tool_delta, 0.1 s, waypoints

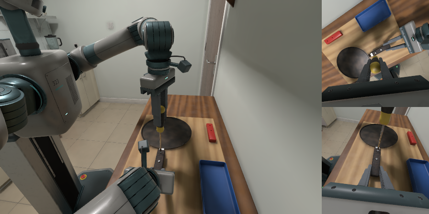R -24 455 346, 10 71 70, 99 0 -15, 29. L -9 289 427, 0 100 0, -49 0 -87, 29. Base. Camera 505, -1 49 87, 100 2 0

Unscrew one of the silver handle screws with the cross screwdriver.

R500500500500498500471 L498502500500500615471 B500500500
